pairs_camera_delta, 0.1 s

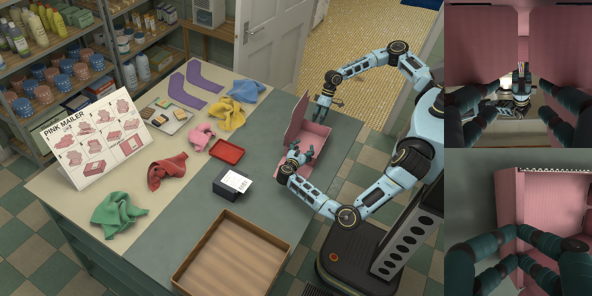R 478 -135 1715, -24 90 37, -44 23 -87, 0, tips 18 -8 129, 19 6 129, -19 7 129, -19 -6 129. L 376 -3 1579, 51 -52 69, -85 -39 35, 39, tips 18 29 131, 19 -26 130, -19 -31 131, -19 31 131. Base. Camera 1233, 1 -69 -73

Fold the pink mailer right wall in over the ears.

R: position x=+0 y=+9 z=+8 thumb thumb_x=+0 thumb_y=-2 thumb_z=+1 index index_x=+0 index_y=+2 index_z=+0 middle middle_x=+0 middle_y=+2 middle_z=+0 ring ring_x=+0 ring_y=-1 ring_z=+0 | L: position x=+1 y=+3 z=+3 rotation rx=+0.1 ry=+0.1 rz=-0.1 grip=+7 thumb thumb_x=+0 thumb_y=+2 thumb_z=+0 index index_x=+0 index_y=-5 index_z=+1 middle middle_x=+0 middle_y=+0 middle_z=+0 ring ring_x=+0 ring_y=+0 ring_z=+0 | base forward=+0 left=+0 turn_left=+0.0
